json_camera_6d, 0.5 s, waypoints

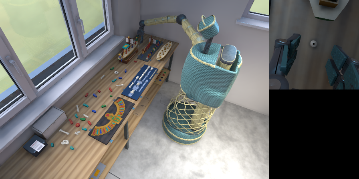R 59 -648 2360, -17 82 55, -82 -43 38, 60. Base. Camera 1348, 1 -68 -73
{"arm": {"position": [0.059, -0.648, 2.360], "rotation": [-0.542, 0.386, -0.746, -0.822, -0.426, 0.377], "gripper": 0.060}, "base": [0.000, 0.000, 0.000]}

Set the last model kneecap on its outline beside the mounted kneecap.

{"arm": {"position": [0.047, -0.603, 2.378], "rotation": [-0.542, 0.385, -0.747, -0.822, -0.426, 0.378], "gripper": 0.025}, "base": [0.000, 0.000, 0.000]}
